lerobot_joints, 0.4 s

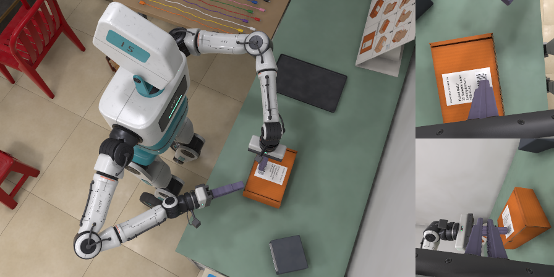R joints 30 79 -58 135 125 13 32, 462 -136 1039, 72 69 -10, -9 -5 -99, 10. L joints 108 12 -115 80 116 -64 -27, 502 -4 947, 1 -17 -98, -100 -6 0, 0. Torso joints 373. Base. Camera 568 -503 2422, -19 33 -93, 91 42 -4
{"right_j1.pos": 29.8, "right_j2.pos": 79.3, "right_j3.pos": -58.0, "right_j4.pos": 134.8, "right_j5.pos": 124.9, "right_j6.pos": 13.3, "right_j7.pos": 31.8, "right_grip.pos": 8, "left_j1.pos": 107.9, "left_j2.pos": 11.6, "left_j3.pos": -115.2, "left_j4.pos": 80.4, "left_j5.pos": 116.2, "left_j6.pos": -63.8, "left_j7.pos": -26.7, "left_grip.pos": 0, "t1.pos": 372.7, "forward.pos": 0.0, "left.pos": 0.0, "turn_left.pos": 0.0}

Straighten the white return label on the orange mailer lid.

{"right_j1.pos": 29.9, "right_j2.pos": 80.8, "right_j3.pos": -56.8, "right_j4.pos": 135.4, "right_j5.pos": 124.6, "right_j6.pos": 12.6, "right_j7.pos": 33.6, "right_grip.pos": 39, "left_j1.pos": 110.7, "left_j2.pos": 14.8, "left_j3.pos": -113.8, "left_j4.pos": 82.8, "left_j5.pos": 117.3, "left_j6.pos": -66.2, "left_j7.pos": -27.3, "left_grip.pos": 31, "t1.pos": 373.1, "forward.pos": -0.1, "left.pos": 0.1, "turn_left.pos": 0.0}
